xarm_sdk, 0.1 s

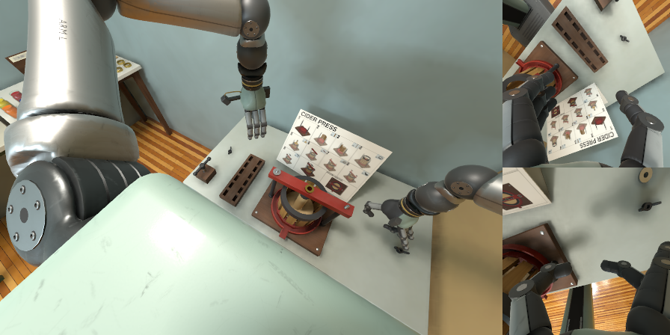R 495 -274 171, 0 0 -100, -25 -97 0, 40, tips 0 -29 129, 23 102 129, 0 28 131, -23 103 129. L 506 273 373, 1 -1 -100, 71 70 0, 95, tips 0 57 145, 23 -56 147, 0 -56 147, -23 -56 147. Base. Camera 113 37 801, 45 28 -85, 52 -85 0
right.set_servo_cartesian([494.6, -273.8, 171.1, -179.8, 0.2, -14.6])
right.set_gripper_position(268)
right.move_thumb(0.0, -29.3, 128.8)
right.move_index(23.0, 102.4, 129.4)
right.move_middle(0.0, 28.1, 131.0)
right.move_ring(-23.0, 102.6, 129.3)
left.set_servo_cartesian([505.5, 272.7, 373.3, 179.9, 0.9, 134.6])
left.set_gripper_position(640)
left.move_thumb(0.0, 56.9, 145.4)
left.move_index(23.0, -55.9, 146.6)
left.move_middle(0.0, -55.7, 146.9)
left.move_ring(-23.0, -55.8, 147.1)
base.move(0.0, 0.0, 0.0)

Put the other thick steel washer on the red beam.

right.set_servo_cartesian([496.4, -273.6, 170.0, -179.9, 0.3, -14.6])
right.move_thumb(0.0, -28.9, 129.1)
right.move_index(23.0, 102.8, 129.3)
right.move_middle(0.0, 28.2, 130.9)
right.move_ring(-23.0, 102.0, 129.4)
left.set_servo_cartesian([507.6, 272.8, 371.9, 180.0, 0.8, 134.6])
left.set_gripper_position(644)
left.move_thumb(0.0, 57.3, 145.3)
left.move_index(23.0, -56.3, 146.6)
left.move_middle(0.0, -56.0, 146.8)
left.move_ring(-23.0, -56.1, 147.0)
base.move(-0.3, 0.2, 0.0)
